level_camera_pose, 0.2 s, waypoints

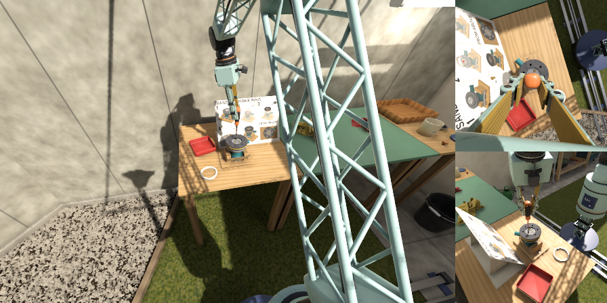R 40 470 813, 19 98 -5, -26 0 -96, 32. Base. Camera 778, 0 67 74, 100 0 0
R510617453519598495474500404032 B500500500

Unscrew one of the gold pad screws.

R510618453518598501504500400022
